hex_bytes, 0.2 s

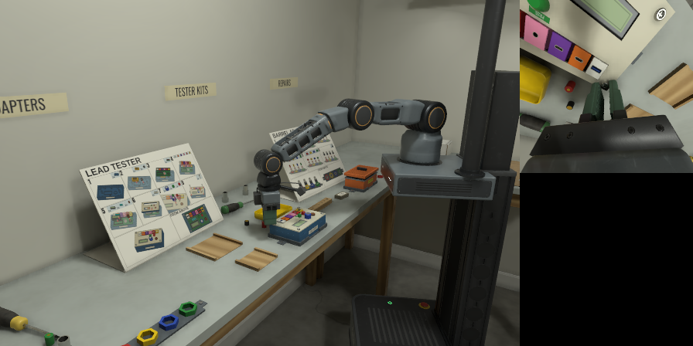R 28 480 1131, 3 100 0, 14 0 -99, 13. Base. Camera 540, 0 28 96, 100 1 0

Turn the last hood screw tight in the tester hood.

81184D8017F37FB291DDA800800800
